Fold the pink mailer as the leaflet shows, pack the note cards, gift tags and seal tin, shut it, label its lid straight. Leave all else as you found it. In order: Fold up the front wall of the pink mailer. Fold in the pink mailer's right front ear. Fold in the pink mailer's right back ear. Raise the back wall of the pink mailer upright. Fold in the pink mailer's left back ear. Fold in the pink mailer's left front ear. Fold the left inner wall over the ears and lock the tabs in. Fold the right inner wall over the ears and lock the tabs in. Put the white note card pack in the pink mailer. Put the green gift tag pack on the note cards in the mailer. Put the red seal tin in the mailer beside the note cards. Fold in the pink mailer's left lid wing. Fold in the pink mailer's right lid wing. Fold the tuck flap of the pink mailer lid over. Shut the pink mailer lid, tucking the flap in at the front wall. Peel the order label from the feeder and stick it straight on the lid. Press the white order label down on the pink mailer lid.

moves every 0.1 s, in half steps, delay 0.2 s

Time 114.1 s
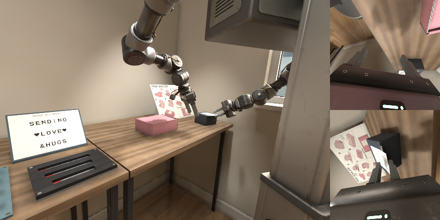C511 R592555516441552561530585456015e677476457 L544546464541591509477500597092e468471422

R501498496
R501492496
R505472491
R508452486
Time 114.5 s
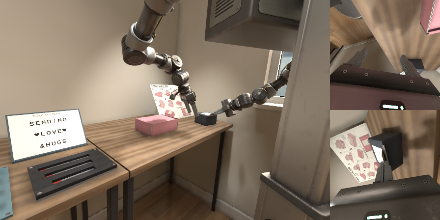C511 R591553517441552561530585456000e677475457 L544546464541591509477500597092e468471422

R508438488e534458506
R507438491
R507440491
R507442491
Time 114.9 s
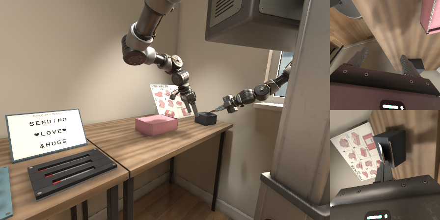C511 R593546515441552561530585456000e682470458 L544546464541591509477500597092e468471422

R507440491
R498442488 L494498501500502502460
R462464480500498500500 L462496515503516508460
R422488473500494500500e456508526 L426494529505530515460
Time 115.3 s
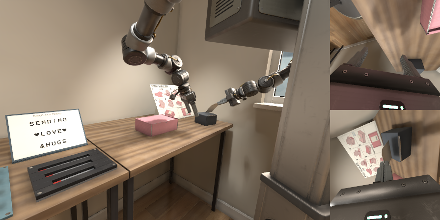C511 R594534513441552561530585456000e688463458 L544546464541591509477500597092e468471422

R395502467 L403492539505538519500
R389502468500494500500 L398494542506540521460
R392504464500494500500 L399494540506542521470
R396502463500494500500e419528522 L403490539506542521500
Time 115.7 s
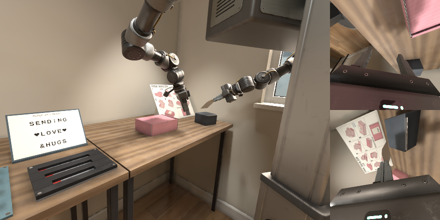C511 R582529508439552560531585457000e682463462 L533545469534594506494496600063e466465424

R396502463500494500500e416524521 L405490539506542521500
R395502465500494500500e414522517 L403492539506540521500
R393504466500494500500e413524511 L401494539506540521500
R395502465500494500500e412522509 L401492539508540521500
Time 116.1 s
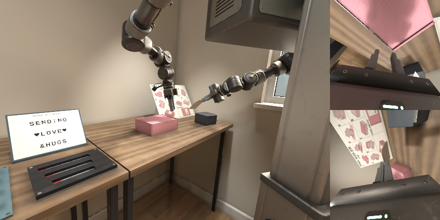C511 R561530501437552557533585458000e666469466 L513543477522598501523494597033e466455429

R395502465500494500500e410520505 L401492539508542523500
R397502465500494500500 L401492539508542523500
R395500465500494500500 L403492539506540521500
R396502463500494500500 L409492536505538519500
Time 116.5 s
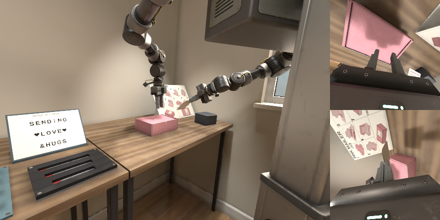C511 R540531494435553555534585460000e648474467 L493542484508600501550495586033e467448432

R394502463500494500500e404512486 L439494525504526513500
R395504465500494500500e402508483 L473498511
R395504465500494500500e403506476
R403510466500494500500e408510471
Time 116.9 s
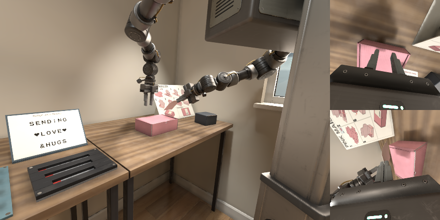C511 R519531487433552552536585461000e630478465 L476541491496600504570500571033e469444434

R431524475
R463536486
R489530496
L502498500
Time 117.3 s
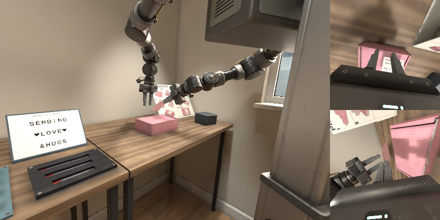C511 R500533481431552549537585463000e612480460 L476541491496600505571500571033e469444434

hold
hold
hold
R506510497
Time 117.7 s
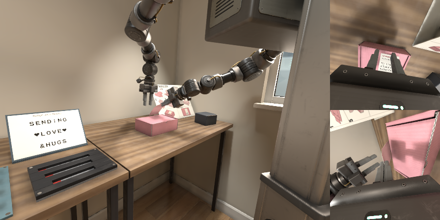C511 R499537480431552549537585462000e610481458 L476541491495600505570500571033e469444434

R513524492
R520536484
R523542478
R523544478
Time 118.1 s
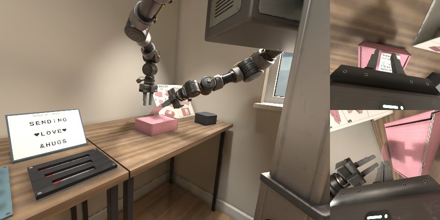C511 R500539479431552549537585463000e610482457 L476541491496600505570500571033e469444434

R519546480
R514546485
R510544490 L506504501
R505530493 L538526499
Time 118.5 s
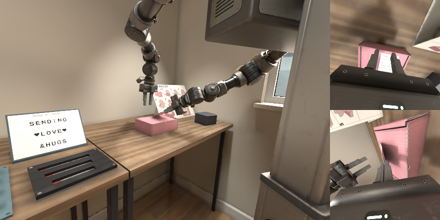C511 R504548476431552549537585462000e612487454 L476541491495600505570500571033e469444434

L569552498
L565572499
L535572500
L510556500
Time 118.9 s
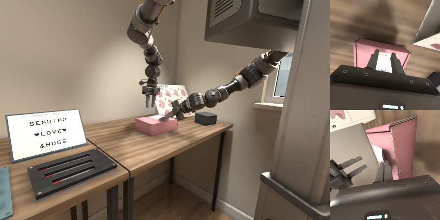C511 R505554474431552549537585463000e612490451 L482546491496600505570500571033e473448435

L500532500
L500518500
R500498500500500500513 L500512500
R500494500 L502508500
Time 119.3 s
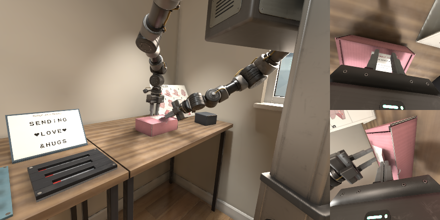C511 R505554474431552549537585462000e612490451 L487557491496600504570500571033e481456436

R500490500
R500490500
R505494495
R520492484e518494511
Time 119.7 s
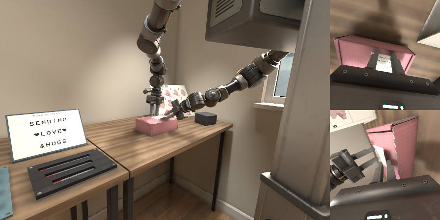C511 R505553474431552550537585463013e612489452 L487558491496600504570500571033e482457436

R533492470
R540494463
R538506463500498500500
R522526476
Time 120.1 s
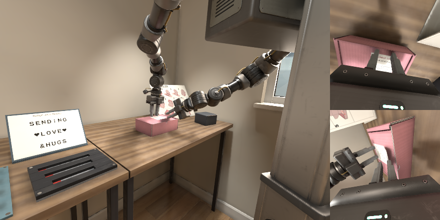C511 R508551471431552549537585463013e615489453 L487558491496600504570500571033e483457436

R505548491500498500500
R490558502
R485554507500498500500 L500506498
R491536506 L510508490
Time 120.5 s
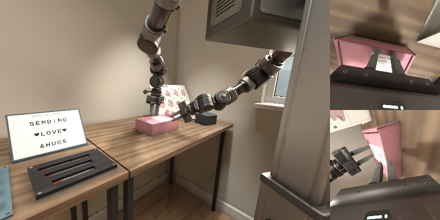C511 R514556466430552549538585463013e619491452 L487558491495600505570500571033e483457436

L521508478
L531508470500500500500
L531510468
L533510466
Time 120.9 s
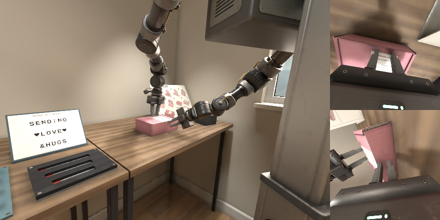C511 R512563467429552548538585464014e616494448 L488558490495600505570500571033e480456436

L533510466
L533510466
L533510468
L533510466
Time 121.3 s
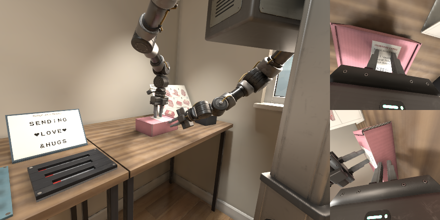C511 R512563466430552548538585463013e616494448 L494558484494600506570500571033e476456434

L533510466e495504497
L535510466
L533510468
L523510478
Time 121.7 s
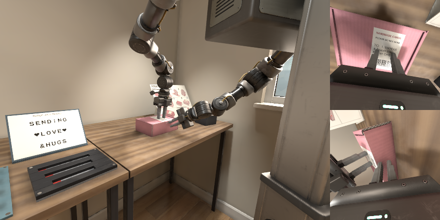C511 R512563466430552548538585463013e616494448 L499558479494600506570500571033e474457433

hold
hold
hold
hold
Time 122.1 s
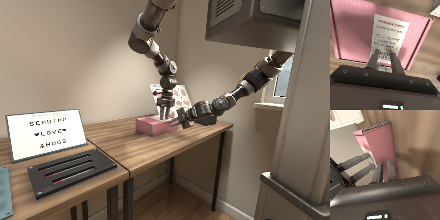C511 R512563466430552548538585463013e616494448 L503558475494600506570500571033e474457432

L503498495
R501496504 L501482492498500498540
R530472507e532480531 L487452484500500500540
R561444512500500500540 L471430471500500500540
R574422528500500500540 L456426455500500500540
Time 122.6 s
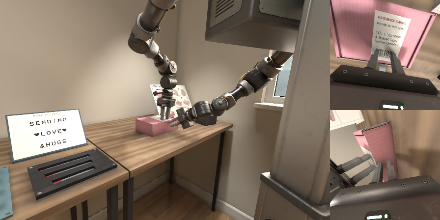C511 R512563467430552548538585463013e616494448 L504557474495600505570500571033e473457432

R568414541500500500540 L448436444500500500528
R562410552500500500540 L438450438
R556416551500500500537e572436552 L434464434
R536444532 L432470433
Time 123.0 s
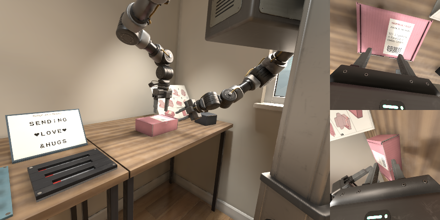C511 R524550472430552548538585463043e630486459 L496544467495600505570500571075e459448427

R515476514 L436474436
L458482455e457478461
hold
hold
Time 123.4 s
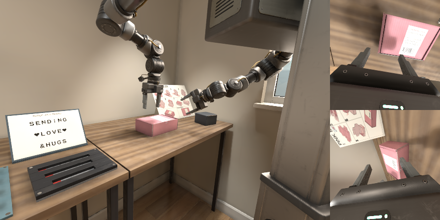C511 R532538479430552548538585463080e639478466 L483537454495600506570500571079e444443415

L503502504
hold
hold
hold
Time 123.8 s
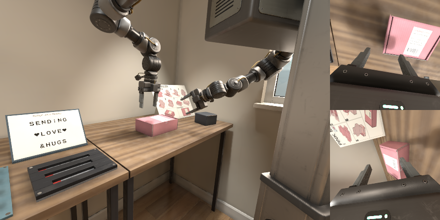C511 R532538479430552548538585463080e639478466 L481536451495600505570500571079e442442413

R499500496 L500500498
R500500498 L500500498
hold
hold
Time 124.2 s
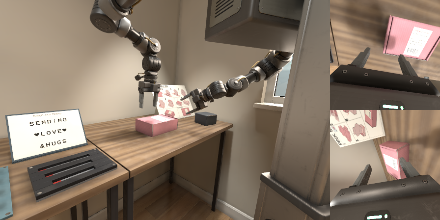C511 R531538479430552548538585463080e639478466 L481536451495600505570500571079e442442413

hold
hold
hold
hold
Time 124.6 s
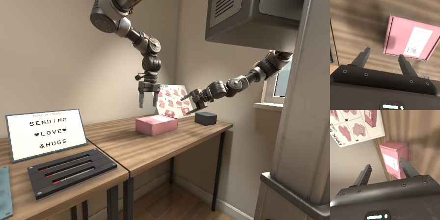C511 R531538479430552548538585463080e639478466 L481536451495600505570500571079e442442413

hold
hold
hold
hold
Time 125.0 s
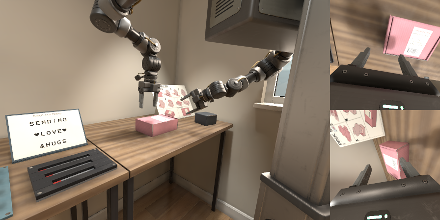C511 R531538479430552548538585463080e639478466 L481536451495600505570500571079e442442413

hold
hold
hold
hold
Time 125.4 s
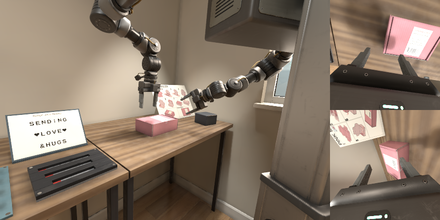C511 R531538479430552548538585463080e639478466 L481536451495600505570500571079e442442413

done
